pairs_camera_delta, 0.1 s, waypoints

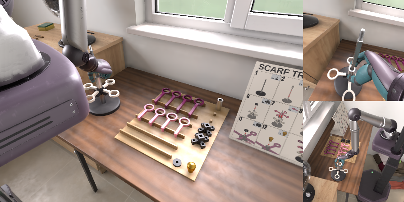R -236 -103 807, -31 52 79, 67 -47 58, 34, tips 15 22 125, 24 70 125, 6 72 125, -10 41 59, -22 40 53. Base. Camera 563, -3 -79 -61

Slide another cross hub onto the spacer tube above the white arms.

position x=+32 y=-6 z=-33 grip=+1 thumb thumb_x=+0 thumb_y=-1 thumb_z=+0 index index_x=+0 index_y=+1 index_z=+0 middle middle_x=+0 middle_y=+0 middle_z=+0 ring ring_x=+0 ring_y=+0 ring_z=+4 little little_x=+1 little_y=-2 little_z=+3 | base forward=+0 left=+0 turn_left=+0.0
